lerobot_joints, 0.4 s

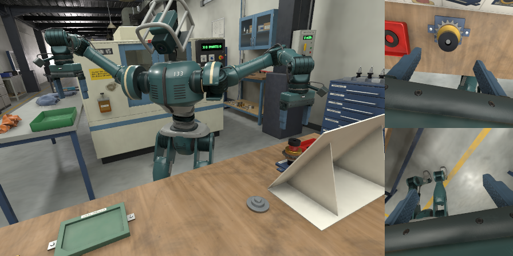R joints -17 132 36 106 -49 89 -145, 382 -292 323, 0 0 -100, 0 -100 0, 110. L joints 57 125 -60 115 -73 84 -152, 213 544 184, -1 1 -100, 55 -83 -2, 90. Torso joints 406. Base. Camera 992 395 456, -89 -29 -36, -29 96 -6
{"right_j1.pos": -17.2, "right_j2.pos": 131.5, "right_j3.pos": 35.5, "right_j4.pos": 106.3, "right_j5.pos": -48.9, "right_j6.pos": 89.4, "right_j7.pos": -144.5, "right_grip.pos": 100, "left_j1.pos": 56.5, "left_j2.pos": 124.7, "left_j3.pos": -59.8, "left_j4.pos": 115.1, "left_j5.pos": -73.4, "left_j6.pos": 84.4, "left_j7.pos": -151.9, "left_grip.pos": 82, "t1.pos": 405.7, "forward.pos": 0.0, "left.pos": 0.0, "turn_left.pos": 0.0}

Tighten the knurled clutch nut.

{"right_j1.pos": -17.2, "right_j2.pos": 131.6, "right_j3.pos": 35.5, "right_j4.pos": 106.3, "right_j5.pos": -48.9, "right_j6.pos": 89.4, "right_j7.pos": -144.5, "right_grip.pos": 100, "left_j1.pos": 55.9, "left_j2.pos": 130.2, "left_j3.pos": -50.8, "left_j4.pos": 119.7, "left_j5.pos": -66.7, "left_j6.pos": 90.0, "left_j7.pos": -133.5, "left_grip.pos": 82, "t1.pos": 405.6, "forward.pos": -0.1, "left.pos": 0.1, "turn_left.pos": 0.0}
